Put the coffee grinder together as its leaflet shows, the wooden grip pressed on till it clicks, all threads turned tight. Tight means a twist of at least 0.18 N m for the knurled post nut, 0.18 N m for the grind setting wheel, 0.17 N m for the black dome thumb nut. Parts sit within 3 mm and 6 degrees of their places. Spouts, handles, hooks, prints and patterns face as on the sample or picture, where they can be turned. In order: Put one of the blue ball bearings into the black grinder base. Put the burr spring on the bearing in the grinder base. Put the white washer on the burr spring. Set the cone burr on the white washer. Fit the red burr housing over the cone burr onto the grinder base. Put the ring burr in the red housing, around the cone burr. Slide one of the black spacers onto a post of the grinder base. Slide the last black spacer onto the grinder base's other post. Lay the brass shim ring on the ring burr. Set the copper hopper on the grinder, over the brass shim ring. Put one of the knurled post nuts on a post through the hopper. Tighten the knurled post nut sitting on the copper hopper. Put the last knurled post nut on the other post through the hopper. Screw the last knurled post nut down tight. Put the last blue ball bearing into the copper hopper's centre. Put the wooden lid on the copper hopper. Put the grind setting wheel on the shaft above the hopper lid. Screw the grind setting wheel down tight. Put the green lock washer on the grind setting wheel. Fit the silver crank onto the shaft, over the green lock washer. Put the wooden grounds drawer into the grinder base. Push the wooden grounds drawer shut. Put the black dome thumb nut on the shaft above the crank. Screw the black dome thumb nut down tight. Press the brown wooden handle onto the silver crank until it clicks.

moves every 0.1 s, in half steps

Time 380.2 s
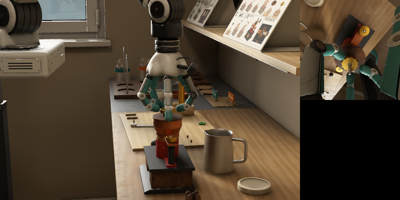C513 R510578549501600499406501533043t500470633i612463629m517524632r483524632l388464629e444458602

Rl499500500
hold
R499498501500502500500
hold
R499496501
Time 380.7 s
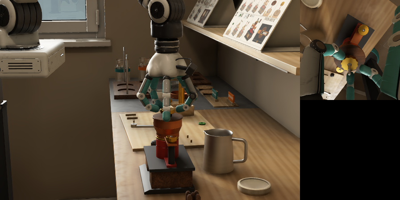C513 R510578549500600500407501536043t500470633i612463629m517524632r483524632l387463629e444458602

R499484501
R498466504t500502500m499499500r500499500
R498446504t500506500m497496500r502496500
R500436506
R501446516501498501500r502496500
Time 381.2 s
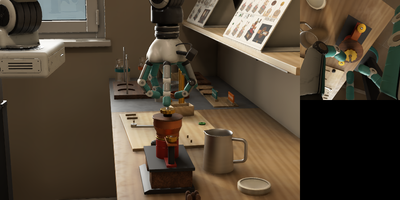C513 R510568549501600499407501536035t500475633i612463629m515521632r485522632l387464629e441454605

R505464533501496501500t500503498i499501501m498497499r502497499l501500501
R511482560500490500500t500500501i501500500m500499500r500500501l501500500
R514496587500482500500t500502499i500500501m499498499r501499499
R515506607500474500500t500499501i500500499m500500501r500500501l499500499
R516514620501468499500l498499498
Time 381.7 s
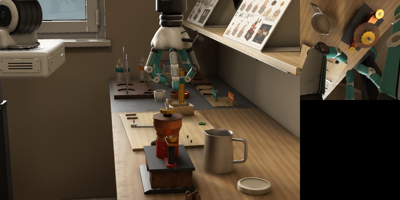C513 R514564568500600499403500523030t500477632i612464630m514519632r486519632l391465632e439449614

R517518624501462499500i501500499
R517520621500458500500l496499496
R519524620500454500500i500500501
R520528619501452499500i500500501
R522530617503452500500
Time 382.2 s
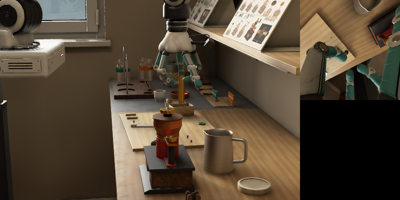C513 R520571602500600499402500482032t500476633i613463629m514519633r486520633l389464631e441447626

R522532617503450500500
R523534616501450499500i501500499
R525536615501450499500
R528540615500450500500i502499498
R531544612501452499500
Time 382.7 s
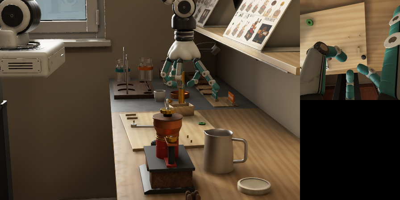C513 R527581634500600499421500438032t500476633i612464630m514519633r486520633l389464631e450452638

R532546608501456499500
R534548604501458499500
R538554600503462500500
R542556592503468500500
R541554573501474499500i499500500
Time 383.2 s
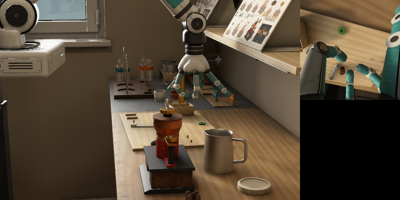C513 R538596663499600500450500413032t500476633i613463629m514519633r486520633l389464631e463465651

R538548555501482499500
R531536534501490499500
R522526518
R511512506501498499500i501500500
Ri500500501
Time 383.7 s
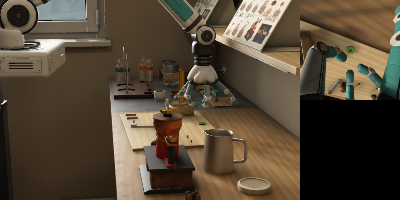C513 R546605673499600500459500409032t500476633i613463629m514519633r486520633l389464631e471476656

Ri500500501
hold
hold
Ri501500499
R497498497
R497498494
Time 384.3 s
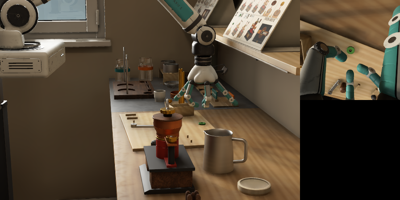C513 R546605672500600501459500409032t500476633i611464631m514519633r486520633l389464631e470475656

hold
hold
hold
R499510499
R499526499499500499500
